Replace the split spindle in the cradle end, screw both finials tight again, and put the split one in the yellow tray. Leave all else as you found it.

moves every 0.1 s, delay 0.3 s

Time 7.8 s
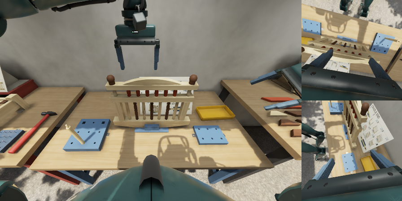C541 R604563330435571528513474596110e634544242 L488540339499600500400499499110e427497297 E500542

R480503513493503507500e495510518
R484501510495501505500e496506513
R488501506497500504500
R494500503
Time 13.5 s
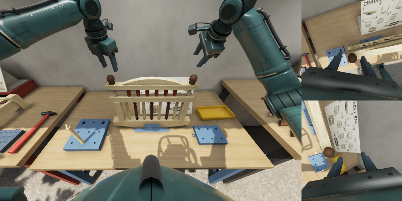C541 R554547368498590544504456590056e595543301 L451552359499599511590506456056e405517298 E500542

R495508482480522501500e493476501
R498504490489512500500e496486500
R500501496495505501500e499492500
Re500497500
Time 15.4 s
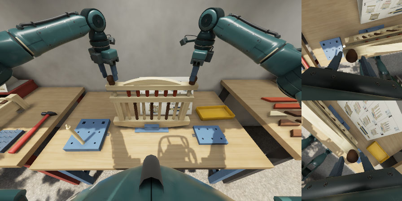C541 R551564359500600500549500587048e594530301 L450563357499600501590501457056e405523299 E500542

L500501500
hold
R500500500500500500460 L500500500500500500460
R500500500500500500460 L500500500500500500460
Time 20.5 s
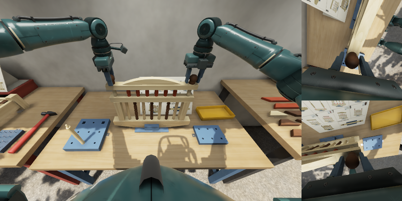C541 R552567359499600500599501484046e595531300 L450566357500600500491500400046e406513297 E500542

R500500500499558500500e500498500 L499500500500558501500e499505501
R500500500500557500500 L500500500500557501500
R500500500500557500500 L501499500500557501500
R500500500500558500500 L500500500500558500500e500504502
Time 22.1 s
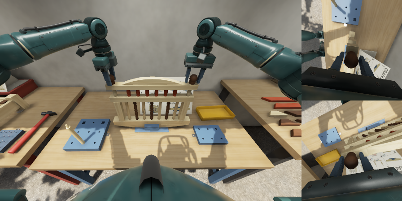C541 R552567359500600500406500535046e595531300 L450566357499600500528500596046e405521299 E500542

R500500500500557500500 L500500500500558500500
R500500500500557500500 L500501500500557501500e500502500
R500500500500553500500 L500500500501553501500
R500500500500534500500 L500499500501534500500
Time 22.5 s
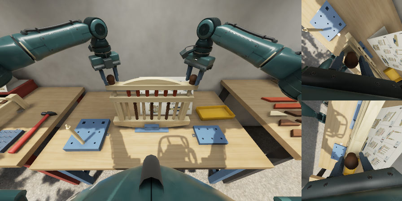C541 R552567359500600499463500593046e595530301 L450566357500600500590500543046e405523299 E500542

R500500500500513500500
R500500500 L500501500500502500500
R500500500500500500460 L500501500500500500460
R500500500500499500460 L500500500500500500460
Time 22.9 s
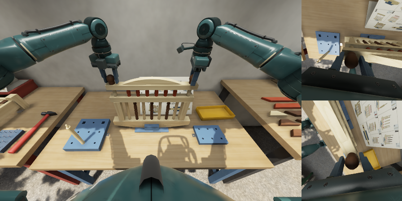C541 R552567359500600499523501597046e595531301 L450566357499600501599501484046e404524299 E500542

R500500500500499500460 L500500500500500500460
L500500500500500500463
hold
hold
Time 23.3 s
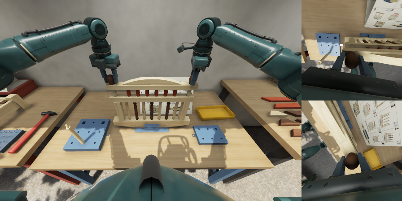C541 R552567359500600499524501597035e595531301 L450566357499600501599501483035e404524299 E500542

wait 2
R500500500500477500500e500497500 L500500500500476500500
R500500500500454500500 L500500500500453499500
R500500500500443500500 L501500500500443499500e501496500
R500500500501443500500 L501500500500444499500
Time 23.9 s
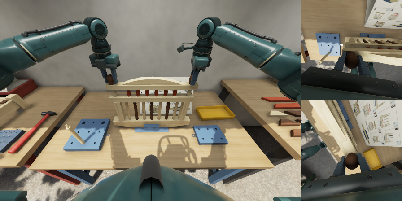C541 R551567359500600499512501599035e595530300 L450567357499600501600501495035e404524299 E500542

R500500500501443500500 L501500500500443499500e500494498
R500500501500443500500 L501500501500442499500
R500500501500442500500e500497499 L501500501500442499500
R499500501501442500500 L501499501501442499500
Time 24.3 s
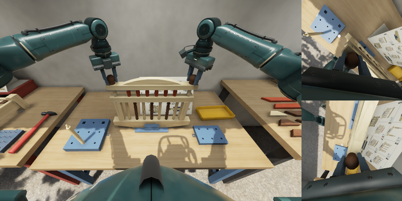C541 R552567358500600499435500576035e595531301 L450567357499600500572501570035e405522299 E500542

R499500500501443501500 L501500500501443499500e498496498
R499500500500442501500 L500500501502442499500
R499500500500442500500 L500500501502443499500
R499500500500442500500 L500500501501443499500e499495498
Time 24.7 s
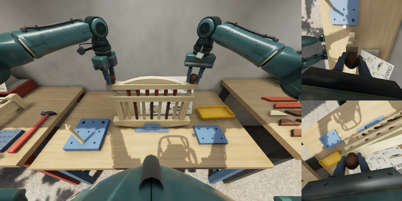C541 R552567359500600500400500503035e595530300 L450566357499600499496501600035e405520299 E500542

R499500500500442500500 L500500501501442500500
R499500500500443500500 L501500501501442500500
R499500500500442500500e500499500 L501500500501443500500e501495499
R499500500500442500500 L500500500501443500500
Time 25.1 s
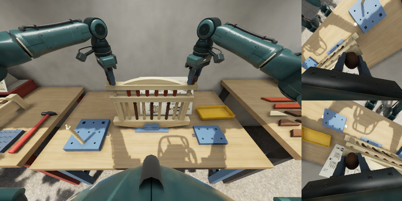C541 R552567359500600500430500428035e595531301 L450567357500600500423500564035e405519298 E500542

R499500500500442500500 L500500500500442500500
R499500500500442500500 L500499501500442499500e502493499
R499500500500442500500 L500499501500442499500
R499500500500442500500e499498501 L501500500501442499500
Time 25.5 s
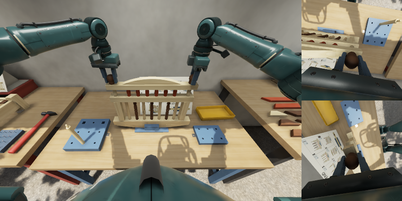C541 R552567359500600500506500400035e595531301 L450566357499600500401499487035e405517298 E500542

R500500500500442500500 L500500500501442499500
R500500500500443501500 L500500500501443499500
R500500500500443501500 L500499501501443499500e501493497
R500500500500442500500e500499500 L500499501501442499500
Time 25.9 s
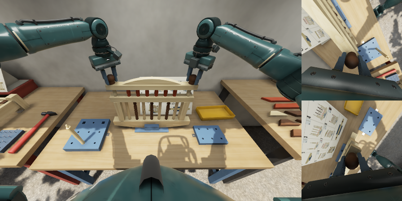C541 R551567359500600500579500438035e595531301 L450567357499600500444499417035e406515297 E500542

R500500500500443500500 L500499501501443499500
R500500500500446501500 L500499501501446499500
R500500500500466501500 L500499501501465500500
R500500500500486501511 L500500500501486500511
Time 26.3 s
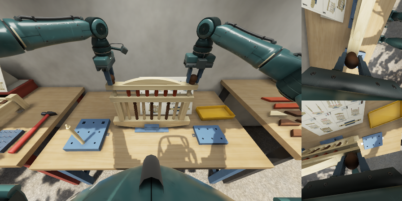C541 R552567359500600499599500516035e594531301 L450566357499600499523500403035e407512297 E500542

hold
hold
L500500500
R500500500500504500500 L500500500500504500500
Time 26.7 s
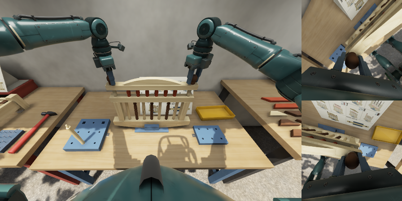C541 R552567359500600499589501546046e595532301 L450566357500600500552500414046e407511296 E500542

R500500500500524500500e501497499 L500500500500524500500e500500500
R500500500500545500500 L500500500500545500500
R500500500500555500500 L500500500500555501500
R500500500500557500500 L499500500500557501500e498506501
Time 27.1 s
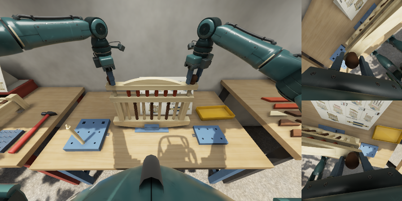C541 R551567359499600499594501533046e595531301 L450566357500600500539500408046e407512296 E500542

R500500500500558500500 L500500500500557500500
R500500500500557500500e500497500 L500500500500557500500
R500500500499558500500 L500501500500558500500
R500499500500557500500 L500500500500557500500e499504501
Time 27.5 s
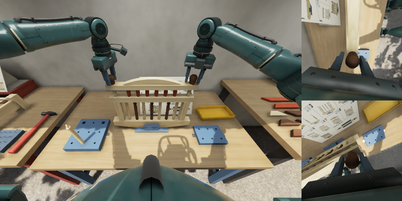C541 R551567359499600500589501454046e595532301 L450566357500600500461500408046e406514297 E500542

R500500500500558500500 L500500500500558501500
R500500500500557500500 L500499500500557501500
R500500500499557500500e500498500 L500501500500557501500e500504501
R500500500499557500500 L500501500500557500500
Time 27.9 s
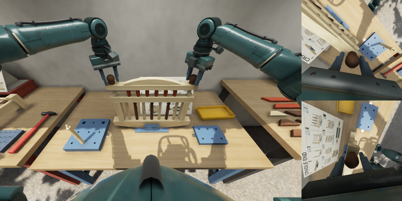C541 R551567359500600500526500403046e595531300 L450566357500600501405500468046e405516298 E500542

R500500500500558500500 L500500500500558500500
R500500500500558500500 L500500500500558500500e500505502
R500500500500557500500 L500500500500557501500
R500500500500557500500e501497499 L500500500500557501500e500502500
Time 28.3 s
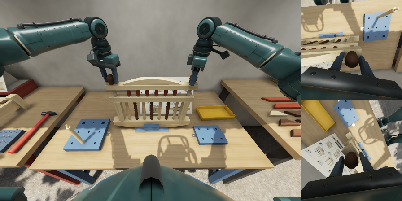C541 R551567359500600500446500416046e595531301 L450566357500600501412500548046e405519298 E500542

R500500500500558500500 L500500500500558500500
R500499500500558500500 L500500500500558500500
R500500500500557501500 L500500500500557501500e499504500
R500501500500557501500 L500500500500557501500
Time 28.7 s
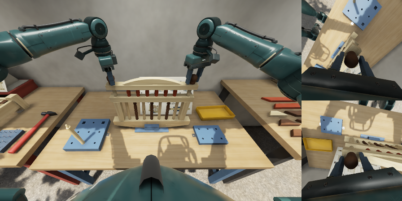C541 R552567359500600500401500484046e595530300 L450566357500600500477500597046e405520298 E500542

R500500500500557500500e500498499 L500500500500557500500e499502500
R500500500500558500500 L500500500500558500500
R500499500500558500500 L500500500500558500500
R500500500500558500500 L500500500500558500500e500503501
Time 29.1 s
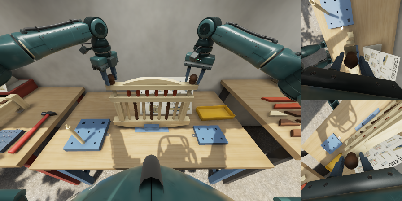C541 R551567359500600500421500562046e595530300 L450566357500600500556500583046e405522299 E500542

R500500500500557500500 L500500500501557501500
R500500500500553500500e501498499 L500500500501553500500
R500500500500535501500 L500500500500535500500
hold
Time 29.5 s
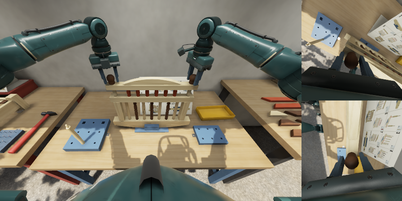C541 R551567359500600500493500600046e595530300 L450566357499600500599500514046e405523299 E500542

R500501500500502500500
R500500500500500500460 L500501500500500500460
R500500500500500500460 L500500500500500500460
R500500500500500500460 L500500500500500500460
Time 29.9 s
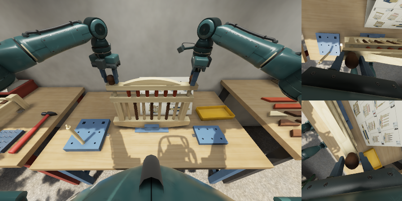C541 R552567359500600500524500597046e595530300 L450566357500600500599500483046e404524299 E500542

R500500500500500500463 L500500500500500500464
hold
hold
hold
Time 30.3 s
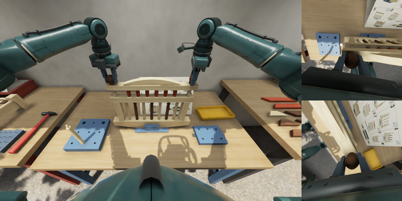C541 R552567359499600500524500597035e595530300 L450567357500600500599500483035e404524299 E500542

hold
R500500500500476500500 L500500500500476500500
R500500500500453500500 L500500500500453500500e500495498
R500500500500443500500e500498499 L500500500500443500500
R500500500500443500500 L500500500500443499500
R500500500500442500500 L501500500500443499500
R500500501501442500500 L501500500500442499500e500495499
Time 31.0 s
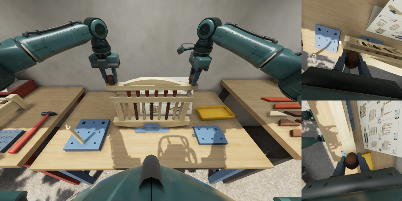C541 R552567359499600500482500598035e595530300 L450566357499600500597501525035e405522299 E500542

R500500501501443500500 L501500500500442499500
R499500501501442500500 L501500501501442499500
R499500500501443500500e501499500 L501500501501443499500e500495499
R499500500500442500500 L501500501501442499500
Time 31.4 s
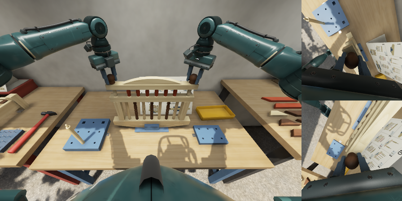C541 R552566359500600499415500552035e595530301 L450566357499600500546501589035e405521299 E500542

R499500500500442500500 L501500501501442499500
R499500500500442500500 L501500501501443499500
R499500500500443500500e501499499 L501500501501443500500e500494498
R499500500500442500500 L501500501501442500500
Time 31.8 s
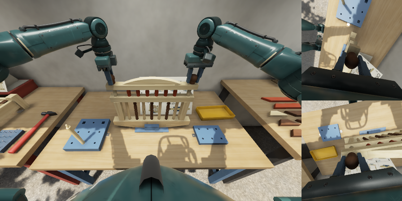C541 R552567359500600499404500472035e595531301 L450566357499600500465500594035e405520299 E500542

R499500500500442500500 L500500501501442500500
R499500500500442500500 L500500500501443500500e500495498
R499500500500442501500e501499499 L500500500501443500500
R499500500500442501500 L500500500500442500500
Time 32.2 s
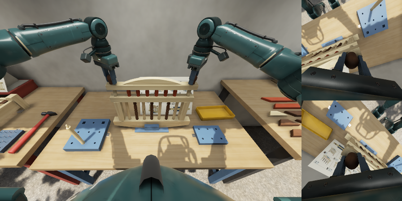C541 R552567359500600500455500411035e595531301 L450566357500600500407500538035e405518298 E500542

R499500500500442500500 L500500501500442499500e502493499
R499500500501443500500 L500500501500443499500
R500500500501443500500 L500500500501443499500
R500500501500442500500e500499500 L500500500501442499500
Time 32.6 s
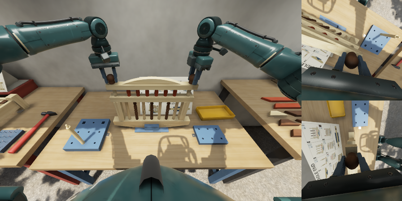C541 R552566359500600499537500407035e594531301 L450566357499600500410499457035e406515297 E500542

R500500501500443500500 L500500501501443499500
R500500500501442501500 L500500501501442499500e501494498
R500500500500442501500 L500500501501442499500
R500500500500446501500e501499499 L500500501501446499500e501493497
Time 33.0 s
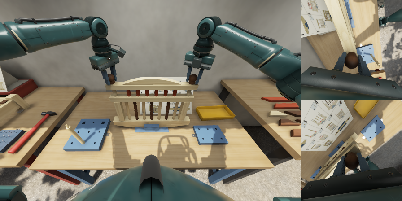C541 R551567359500600499593499464035e594531301 L450566357499600500471499404035e406514297 E500542

R499500500500466500500 L500500501501466499500
R500500500500487500511 L500500500501487500511
hold
R500500500500500501500
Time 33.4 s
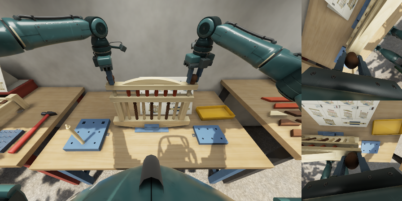C541 R552566359500600500591500541035e595531301 L450566357500600500547500412035e407511296 E500542

hold
R500500500500504500500 L500500500500504500500
R500500500500523500500 L500500500500523500500
R500500500500544500500 L499500500500544500500
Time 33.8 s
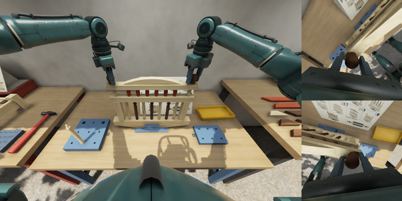C541 R552566359500600500589501545046e595531301 L450566357500600500551500414046e407511296 E500542

R500500500500556500500 L499500500500556501500e498505501
R500500500500557500500 L500500500500557501500
R500500500500558500500e500497500 L501500500500557500500
R500500500500558500500 L500500500500557500500
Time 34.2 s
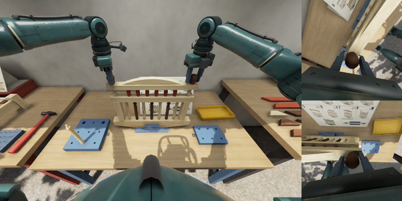C541 R552566359500600500600500505046e595531301 L450566357500600500512500401046e406513297 E500542

R500500500500557500500 L499500500500558500500e499504501
R500500500500557500500 L500500500500558501500
R500500500500558500500e499498501 L500500500500558501500
R500500500500558501500 L500500500500558500500
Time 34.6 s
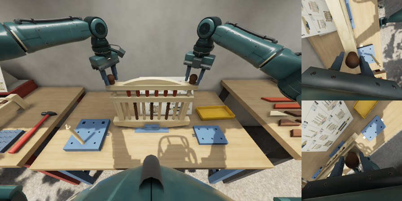C541 R551566359500600500571500429046e595531301 L450566357500600501435500424046e405515297 E500542

R500500500500558501500 L500500500500558500500
R500500500499557500500 L500501500500557501500e501503501
R500500500499557500500e498497501 L500500500500557501500
R500500500500558500500 L500500500500558500500
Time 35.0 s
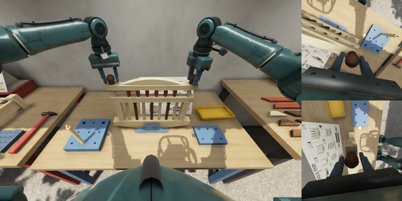C541 R552567359500600500495500400046e595531301 L450566357500600500400500498046e405518298 E500542

R500500500500558500500 L500499500500558500500
R500501500500557500500 L500500500500557501500
R500500500500558500500e501498499 L500500501500558501500e500503500
R500499500500558500500 L500500500500558500500
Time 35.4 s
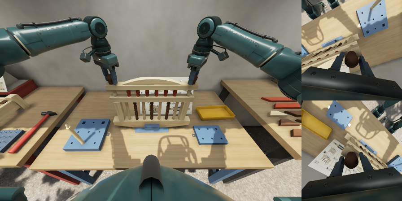C541 R551566359500600500423500436046e595531301 L450566357500600500432500573046e405519298 E500542

R500499500500557501500 L500500500500557500500
R500501500500557501500 L500501500500557501500e500501500
R500501500500557500500 L500500500500557501500
R500500500500558500500e499497501 L501499500500557500500
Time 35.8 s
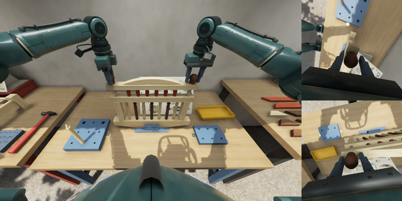C541 R551566359500600500401500515046e595530301 L450565357500600500508500600046e405521299 E500542

R500500500500558500500 L500500500500557500500
R500500500500558500500 L500501500500558500500
R500500500500557501500e500498499 L500501500500558500500e499503500
R500500500500553500500 L500500500501553500500
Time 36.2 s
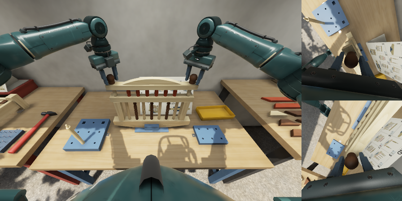C541 R551566359500600500444500583046e595530300 L450566357500600500579500562046e405522299 E500542

R500499500500535500500 L500499500501535500500
R500500500500514500500
hold
R500500500500500500460 L500500500500500500460
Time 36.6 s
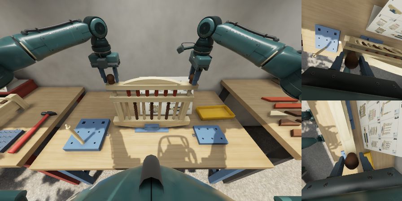C541 R552566359500600500519500598046e595529300 L450566357500600501599500488046e404523299 E500542

R500500500500499500460 L500500500500500500460
R500500500500499500460 L500500500500500500460
hold
hold
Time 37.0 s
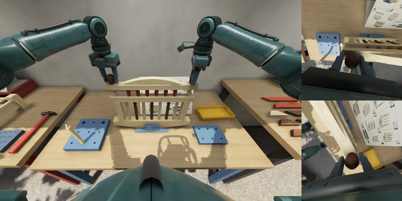C541 R551566359500600500524500597037e595529300 L450566357500600501599500483036e404523299 E500542

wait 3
R500500500500477500500 L500500500500477500500
R500500500500454500500 L500500500500453500500e500496499
R500500500500444500500 L500500500500443500500
R500500500500443500500 L500500500500443499500
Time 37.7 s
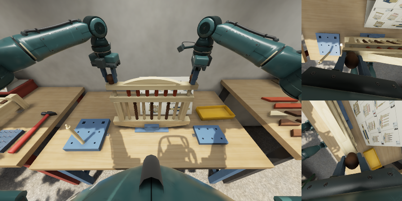C541 R552566359500600500520500598035e595530300 L450566357500600501599500486035e405523299 E500542

R500500500500443500500e500498500 L500500500500443499500e500496499
R500500500500443500500 L501500500500443499500
R500500500500442500500 L501500500500443499500
R499500501501441500500 L501500501500442499500e500497499
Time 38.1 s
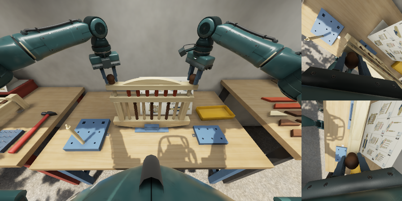C541 R552566359500600499444500583035e595530301 L450566357499600500578500562035e405522299 E500542

R499500501501442500500 L501500501501442499500
R499500501500442500500 L501500501501442499500e499496498
R499500500500443500500e500499500 L501500501501443499500
R499500500500442500500 L501500501501442499500
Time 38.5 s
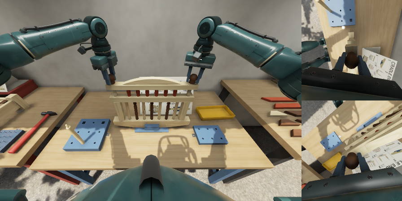C541 R552566359500600499403500524035e595530301 L450566357499600500518500598035e405521299 E500542

R499500500500442500500 L501500501501442500500
R499500500500442500500e500499500 L501500501501442500500e501494498
R499500500500443500500 L500500501501443500500
R499500500500442500500 L500500500501443500500
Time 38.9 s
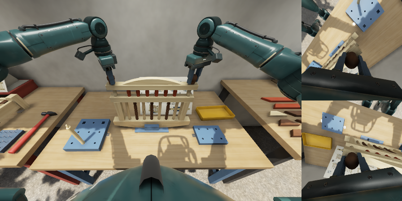C541 R552566359500600500424500436035e595531301 L450566357500600500430500572035e405520298 E500542

R499500501500442500500 L500500500500443500500e501494498
R499500500500442500500 L500500500500442499500
R499500500500442501500e501498499 L500500501500442499500
R500500500500442501500 L500500501500442499500
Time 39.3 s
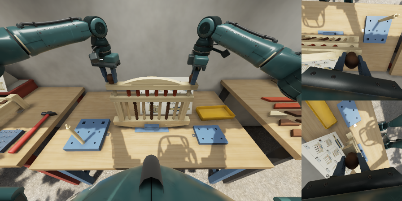C541 R552566359500600500496500400035e594531301 L450566357499600500400499498035e405517298 E500542

R500500500500442500500 L500500500501442499500e501493499
R500500500501443500500 L500500500501442499500
R500500500501442500500 L500500500501442499500
R500500501500442501500 L500500501501442499500e501494498
